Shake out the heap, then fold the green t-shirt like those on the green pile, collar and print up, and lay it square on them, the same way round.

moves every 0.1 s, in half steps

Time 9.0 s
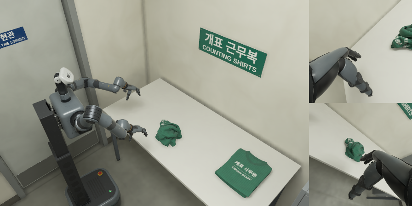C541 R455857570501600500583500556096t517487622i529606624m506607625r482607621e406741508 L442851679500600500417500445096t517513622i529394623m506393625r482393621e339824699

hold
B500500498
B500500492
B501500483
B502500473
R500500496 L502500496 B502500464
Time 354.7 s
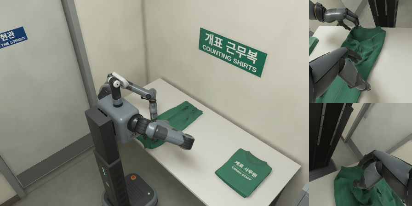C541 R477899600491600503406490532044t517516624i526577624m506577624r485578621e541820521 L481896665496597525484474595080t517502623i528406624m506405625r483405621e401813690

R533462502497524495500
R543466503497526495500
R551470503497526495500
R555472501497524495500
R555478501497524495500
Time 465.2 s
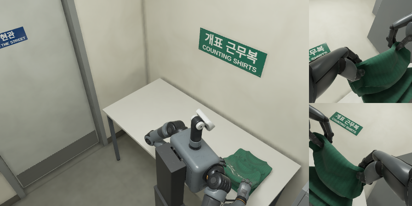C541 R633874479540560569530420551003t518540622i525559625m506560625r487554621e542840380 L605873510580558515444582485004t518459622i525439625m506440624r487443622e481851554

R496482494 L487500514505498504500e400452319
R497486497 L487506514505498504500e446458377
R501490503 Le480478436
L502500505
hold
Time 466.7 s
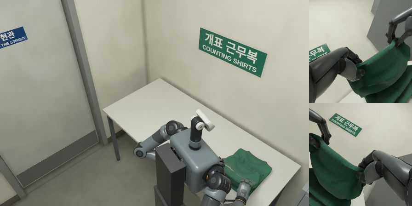C541 R631873477541559569530419551003t518540622i525559625m506560625r487554621e540838379 L602874511578560518442580486004t518459622i525439625m506440624r487443622e466843526

R485526489497500501500 L484522486499500502500
R483530488497500503500 L484528486500500504500
R484532486 L485530489
R488532488497500501500 L487532490501500503500
R489532491497500503500 L489532491498500504500
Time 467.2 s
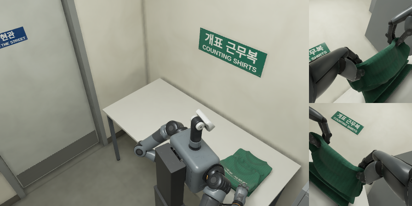C541 R628880474541561568531421552003t518540622i525559625m506560625r487554621e537836380 L599881508577561518440579487004t518459622i525439625m506440624r487443622e467844528

R490532493494500504500 L491532491498500505500
R491536491494500504500 L491534491499500506500
R491536491495500502500 L492534494499500506500
R492532494497500503500 L494532495499500506500
R495526498497500503500e496508509 L495528496498500505500
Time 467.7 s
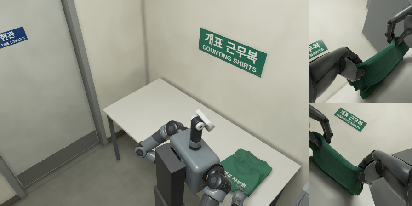C541 R625890472539565565534424556003t518540622i525559625m506560625r487554621e537837381 L596891506574565517436576486004t518460622i525439625m506440624r487443622e467845528

R496522498497500503500m500489495 L495522498498500504500
R499514497 L496514498
R499508497497500501500 L498508499
hold
R500500500
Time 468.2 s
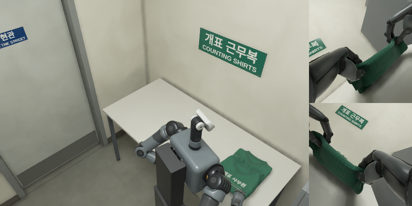C541 R625894471538567563535426557003t518540622i525559625m506560625r487554621e537838382 L596895505572567517435574485004t518460622i525439625m506440624r487443622e468845528

hold
hold
L500500500499500502500t502480491i499517494m500508497
Rt501518492i499486494m500492496r500500499 Lt501483493i499514495m500507497
R500498500497500501500t500504498i500495497m500498498r500505500 L500500500499500502500t501489496i499511496m500505498r500501499
Rt499495501i500500499m500500499r499506500 L500498500500500504500t499500500i500504498m500501499r500498499
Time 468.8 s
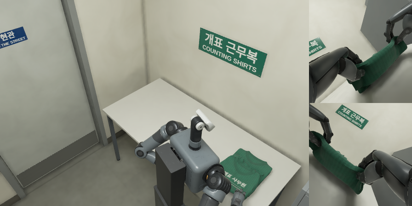C541 R625894471538568563535427558005t518538622i525559625m506560625r487557621e537838382 L596895506571568517434573485005t518461622i525439625m506440625r487443621e468845527

Rt499489502i501506500m500506500r499511500 Lt499510502i500497500m500495500r499492500
R498500499499500502500t499492501i500504500m500503500r500505500 Lt499508502i500499500m500498500r500495500
R498500499497500501500t499488500i501508500m500507500r499508500 L500500500499500502500t499513501i501493500m500492500r499492500
R500498500497500501500t500498500i500501500m500501500r500501500 Lt499507500i500498500m500498500r500498500
Rt500495500i501506500m500506500r499506500 L500498500499500502500t500507500i501494500m500494500r499494500
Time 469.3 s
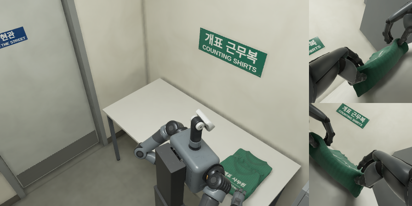C541 R624894471537569562536428559024t517526624i525566625m506566625r486566621e537837381 L596895505570569517432572484024t516474624i525434625m506434624r486434621e467844525

R500500500497500501500t500499500i500502500m500503500r500503500 L500498500499500502500t500500499i500499500m500499500r500498500e498498499
R500500500t500493500i501508500m500508500r499508500 L500500500498500504500t500504500i501494500m500494500r499493500e499498497
R500498500499498502500t500498500i500502500m500502500r500502500 Lt500501500i500498500m500498500r500498500e498498495
R500498500499498502500t500494500i501506500m500506500r499506500 L500500500499500502500t500506500i501493500m500493500r499494500
R500498500497500501500t500498500i500501500m500501500r500501500 L503498499499500502500t500501500i500498500m500499500r500499500
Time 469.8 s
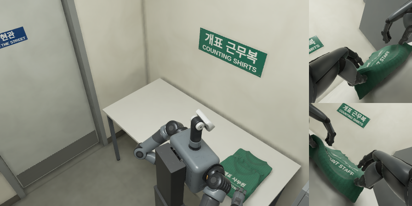C541 R624893471536571561536429561036t517521624i526573625m506573625r485574621e538837380 L596894505568571516431570484035t517479624i526427625m506427625r485427621e467843523

Rt500493500i501507500m500507500r499507500 Lt500506500i501494500m500494500r499494500
R500500500497500501500t500498500i500501500m500501500r500501500 L500498500501500503500t500502500i500499500m500499500r500498500
Rt500494500i501506500m500506500r499506500 L497500501500500504500t500507500i501494500m500493500r499493500
R500500500499500502500t500498500i500501500m500501500r500501500 Lt500501500i500499500m500499500r500499500
R500498500499500502500t500493500i501507500m500507500r499507500 L500500500499500502500t500506500i501494500m500494500r499494500
